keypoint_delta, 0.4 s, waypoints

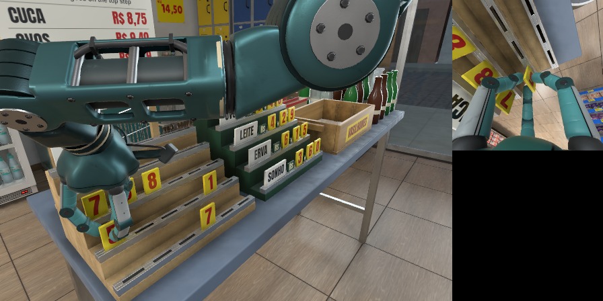R -187 257 335, -11 99 10, -23 8 -97, 17, tips 0 -16 152, 15 9 152, -15 9 152. Camera 354, -1 38 92, 100 3 0

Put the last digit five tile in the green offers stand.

R500502500496501483504499516t500520490i477487485m523487485
